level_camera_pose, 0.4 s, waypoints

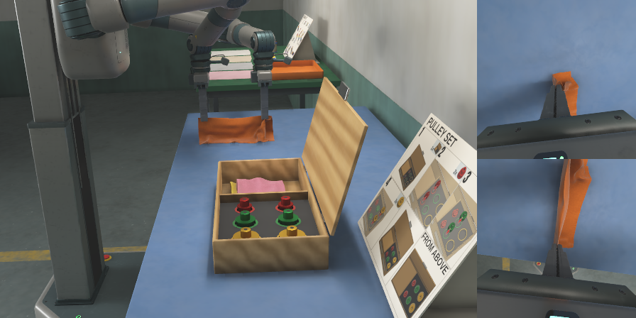R -141 497 1861, 0 100 0, 2 0 -100, 2. L 73 499 1866, 0 100 0, 2 0 -100, 2. Base. Camera 1379, -1 33 94, 100 4 0
R465624715500600500502500400002 L518625716500600500502500400002 B500500500

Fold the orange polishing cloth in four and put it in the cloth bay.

R465632724500600500502500400000 L518632725500600500502500400000
